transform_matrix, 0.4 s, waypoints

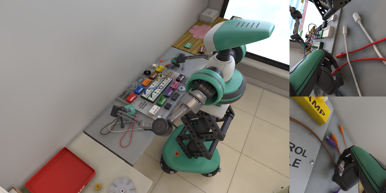R 432 -362 825, -13 -43 -90, 96 -30 0, 2, tips 18 35 106, 19 60 107, 6 45 63, -10 42 56, -22 42 51. L 447 341 825, 35 -24 -91, 58 82 0, 2, tips 18 -34 106, 18 -58 108, 6 -44 63, -10 -42 57, -22 -42 51. Base. Camera -98 951 1942, 37 -55 -75, -83 -56 0
right matrix: 0.265 0.955 -0.129 0.432 0.856 -0.295 -0.425 -0.362 -0.445 0.002 -0.896 0.825; gripper: 0.002; thumb: 0.018 0.035 0.106; index: 0.019 0.060 0.107; middle: 0.006 0.045 0.063; ring: -0.010 0.042 0.056; little: -0.022 0.042 0.051
left matrix: -0.740 0.576 0.347 0.447 0.522 0.818 -0.243 0.341 -0.424 0.001 -0.906 0.825; gripper: 0.002; thumb: 0.018 -0.034 0.106; index: 0.018 -0.058 0.108; middle: 0.006 -0.044 0.063; ring: -0.010 -0.042 0.057; little: -0.022 -0.042 0.051
base: 0.000 0.000 0.000

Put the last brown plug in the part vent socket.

right matrix: 0.265 0.955 -0.129 0.432 0.856 -0.295 -0.425 -0.362 -0.444 0.003 -0.896 0.820; gripper: 0.000; thumb: 0.018 0.036 0.105; index: 0.019 0.059 0.107; middle: 0.006 0.045 0.062; ring: -0.010 0.043 0.056; little: -0.021 0.041 0.052
left matrix: -0.741 0.576 0.347 0.447 0.522 0.818 -0.242 0.341 -0.423 0.002 -0.906 0.825; gripper: 0.000; thumb: 0.018 -0.038 0.104; index: 0.020 -0.054 0.105; little: -0.021 -0.042 0.052
